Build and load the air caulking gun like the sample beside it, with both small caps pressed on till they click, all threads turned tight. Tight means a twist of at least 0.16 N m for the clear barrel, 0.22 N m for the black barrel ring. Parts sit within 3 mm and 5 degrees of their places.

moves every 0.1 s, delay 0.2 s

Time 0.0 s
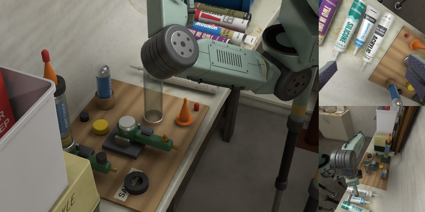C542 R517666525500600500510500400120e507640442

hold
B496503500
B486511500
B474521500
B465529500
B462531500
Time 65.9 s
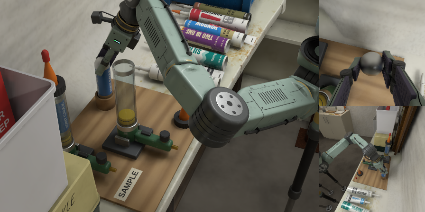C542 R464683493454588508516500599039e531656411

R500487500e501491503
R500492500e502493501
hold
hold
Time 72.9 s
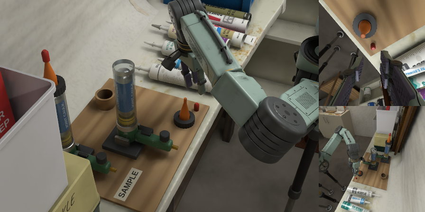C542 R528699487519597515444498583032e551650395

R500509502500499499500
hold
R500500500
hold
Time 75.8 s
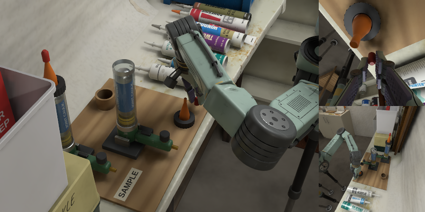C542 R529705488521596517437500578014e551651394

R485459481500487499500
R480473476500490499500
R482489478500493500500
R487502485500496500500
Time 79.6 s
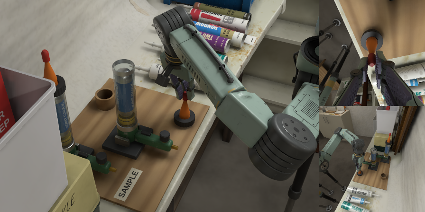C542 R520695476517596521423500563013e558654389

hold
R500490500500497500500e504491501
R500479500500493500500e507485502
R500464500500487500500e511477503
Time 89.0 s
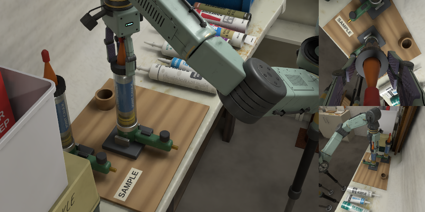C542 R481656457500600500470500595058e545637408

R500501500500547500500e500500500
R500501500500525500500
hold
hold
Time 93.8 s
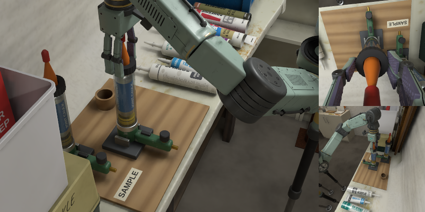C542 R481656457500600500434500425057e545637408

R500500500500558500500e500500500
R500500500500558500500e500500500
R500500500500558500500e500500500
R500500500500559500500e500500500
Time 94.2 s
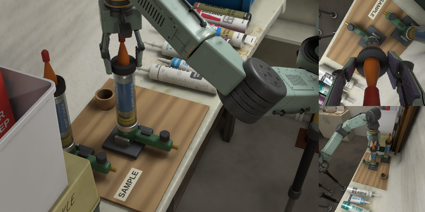C542 R481656457500600500400500499057e545637408

R500500500500557500500e500500500
R500500500500558501500e501500499
R500500500500558501500e501500499
R500500500500559500500e500500500
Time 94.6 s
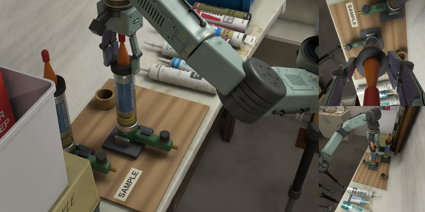C542 R481656457500600500432500573057e545637408

R500500500500559500500e500500500
R500500500500560500500e500500500
R500500500500555500500e500500500
R500500500500535500500
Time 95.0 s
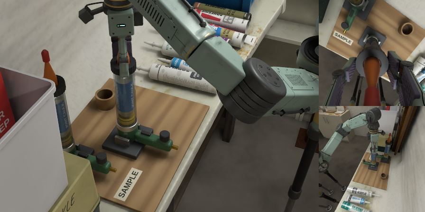C542 R481656457500600500508500600057e545637408

R500500500500514500500
hold
hold
R500500500500500500511
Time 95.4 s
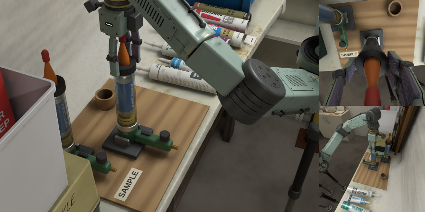C542 R481656457500600500549500587057e544637408

hold
hold
hold
R500500500500496500500e503496500
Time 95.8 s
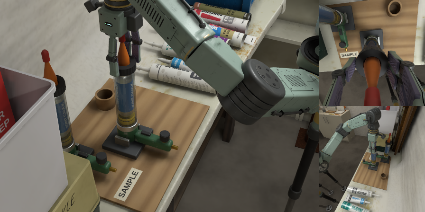C542 R481656457500600500549500587064e544637408

R500500500500477500500e507490501
R500499500500455500500
R500499500500443500500e512483503
R500500500500443500500
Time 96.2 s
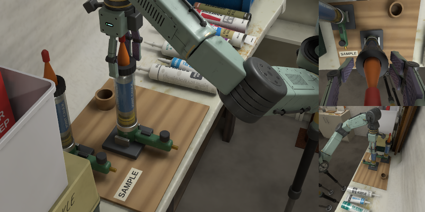C542 R481656457500600500529500596069e546634408

R501500500500442500500e507492501
R500500500500443500500e501500499
R500500500500441500500e500500500
R500500500500442500500e499502499
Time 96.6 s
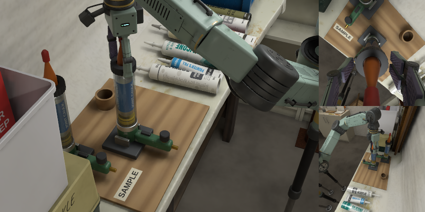C542 R481656457500600500449500586069e549630409

R500500500500441500500e500501499
R500500500500442500500e499501500
R500500500500442500500e499502500
R500500500500442500500
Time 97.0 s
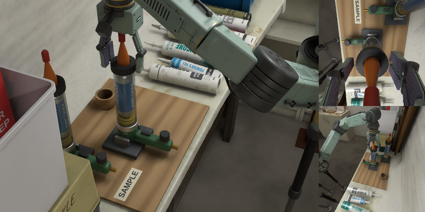C542 R481656457500600500402500520069e549630409

R500499500500441500500e501499500
R500499500500442500500
R500500500500441500500e498503499
R500500500500442500500
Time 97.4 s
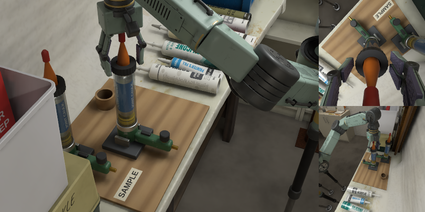C542 R481656457500600500419500441069e549630409

R500501500501443500500e499502499
R500500500500441500500e498503499
R500500500500442500500e499502500
R500500500500442500500e499501500
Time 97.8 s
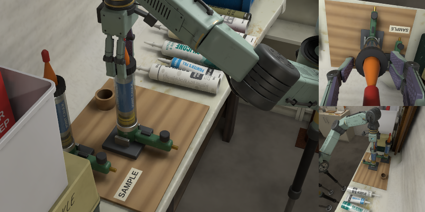C542 R481656457500600500479500402069e550630409

R500499500500442500500
R500499500500446500486e499501500
R500500500500465500500
hold
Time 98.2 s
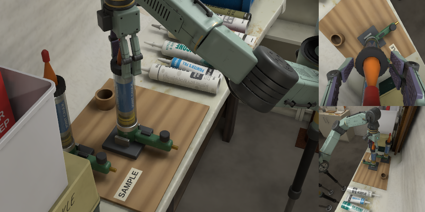C542 R481656457500600500566500425069e549630409

R500500500500498500500
hold
hold
R500499500500504500495
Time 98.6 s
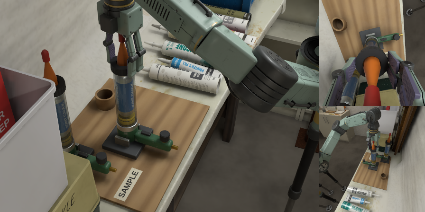C542 R481656457500600500581500441058e549631409

R500499500500523500500
R500500500500544500500
R500500500500556500500e488516498
R500500500500559500500e493509499
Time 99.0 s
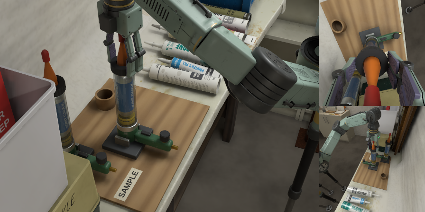C542 R481656457500600500567500425058e547634408

R501500500500559500500e498503499
R501500500500558500500e500500500
R500500500500559500500e500500500
R500499500500559500500e500500500
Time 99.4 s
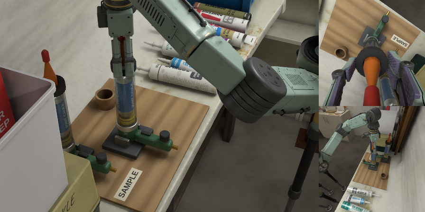C542 R481656457500600500490500401058e545637408

R500499500500557500500e500500500
R500499500500558500500e501500500
R500499500500559500500e501500500
R500499500500559500500e501500500
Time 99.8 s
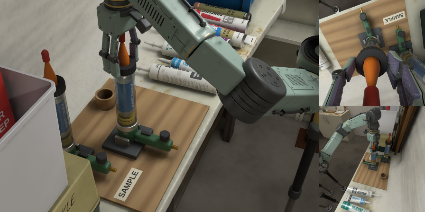C542 R481656457500600500419500441058e545637408

R500499500500558500500e501500500
R500499500500559500500e501500500
R500499500500558500500e500500500
R500499500500559500500e501500499
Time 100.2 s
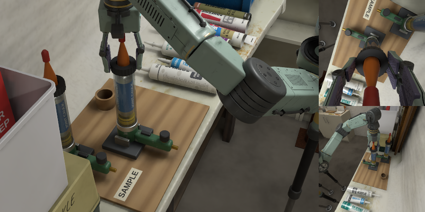C542 R481656457500600500402500520058e545637408

R500499500500558500500e500500500
R500499500500558500500e501500500
R500499500500559500500e501500500
R500499500500558500500e501499500
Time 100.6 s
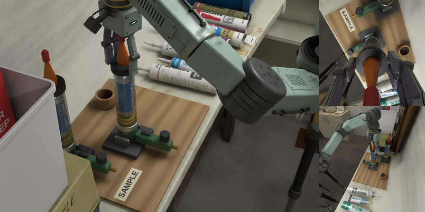C542 R481656457500600500450500586058e545637408

R500499500500558500500e500500500
R500499500500554500500e500500500
R500499500500535500500
hold
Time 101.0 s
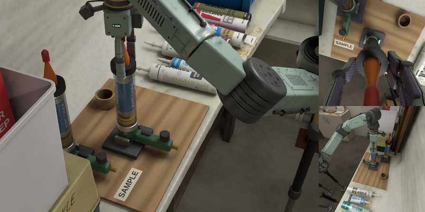C542 R481656457500600500529500596058e545637408

hold
R500499500500500500500
R500499500500500500511
hold
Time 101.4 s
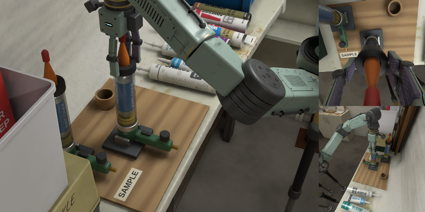C542 R481656457500600500549500587058e544637408

hold
hold
R500500500500496500500
R500500500500477500500e507491500
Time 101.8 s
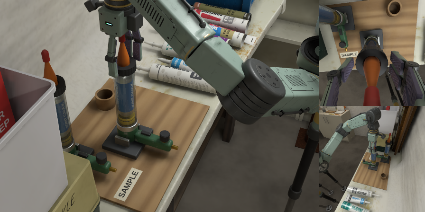C542 R481656457500600500549500587069e544637408

R500500500500456500500
R500500500500444500500e513482502
R500500500500442500500
R500500499500442500500e507492501
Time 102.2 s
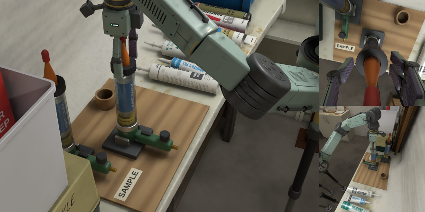C542 R481656457500600500500500600069e548632408

R500500500500442500500e501500500
R500500500500443500500e501500500
R500499500500442500500e499502499
R500499500500441500500
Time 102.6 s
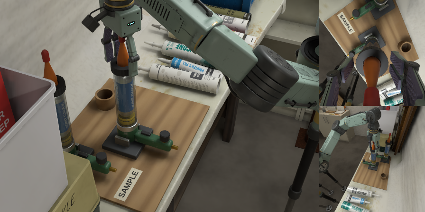C542 R481656457500600500426500567069e549630409

R500500500500441500500e499501500
R500500500500443500500e498504499
R500501500500442500500
R500500500500441500500e501499500
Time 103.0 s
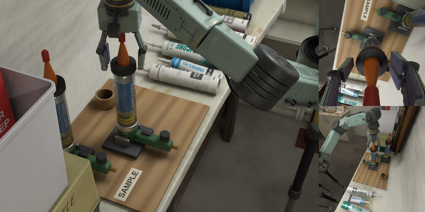C542 R481656457500600500400500490069e549631409

R500499500500441500500
R500500500500442500500e499502499
R500500500500442500500e499501500
R500500500501441500500e498503499
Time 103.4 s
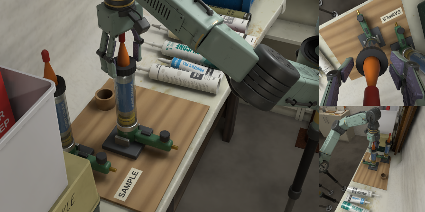C542 R481656457500600500440500420069e549630409

R500500500500441500500e499502500
R500500500500442500500e500500500
R500500501500442500500e499501500
R500499500500442500500
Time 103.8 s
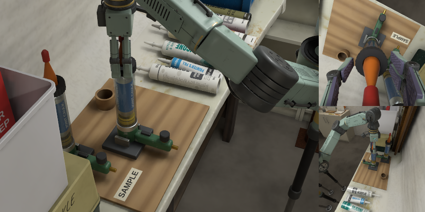C542 R481656457500600500520500402069e549631409

R500500500500445500486e499501500
R500500500500465500500
hold
R500500500500498500500
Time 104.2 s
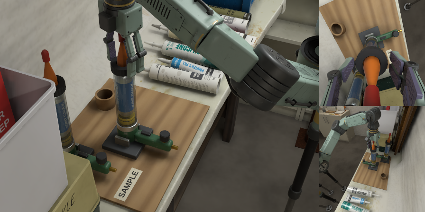C542 R481656457500600500579500439062e549631409

R500500500500504500494
R500500500500524500500
R500500500500547500500
R500500500500559500500e489517497
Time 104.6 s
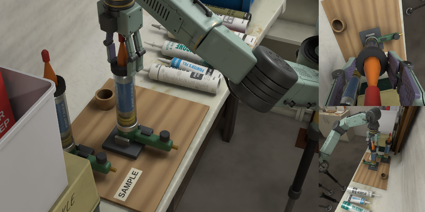C542 R481656457500600500572500430058e548632408

R500500500500561500500e494509499
R500500500500561500500e499503499
R500501500500561500500e500501499
R500501500500560500500e500501499
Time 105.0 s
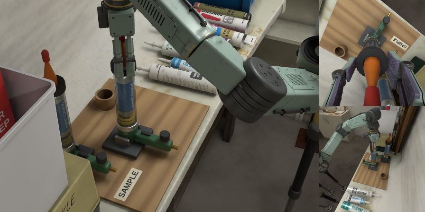C542 R481656457500600500494500400058e545637408

R500501500500560500500e500501500
R500501500500561500500e500501500
R500501500500562500500e500501499
R500501500500560500500e500500499
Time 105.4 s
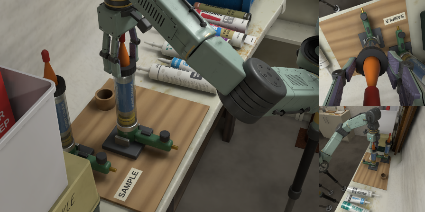C542 R481656457500600500419500441058e545637408

R500501500500562500500e500500500
R500501500500562500500e500501500
R500502500500562500500e500501499
R500502500500561500500e500501499
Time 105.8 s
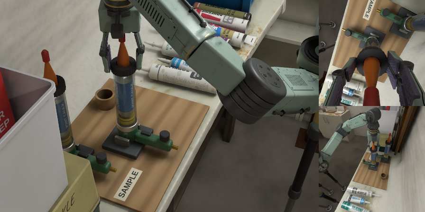C542 R481656457500600500403500524058e545637408

R500502500500561500500e500501499
R500502500500561500500e501501499
R500502500500561500500e500501499
R500502500500561500500e500501499
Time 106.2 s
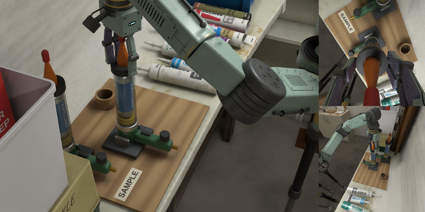C542 R481656457500600500456500590058e545637408

R500502500500559500500e500501499
R500502500500537500500
R501502500500516500500
hold
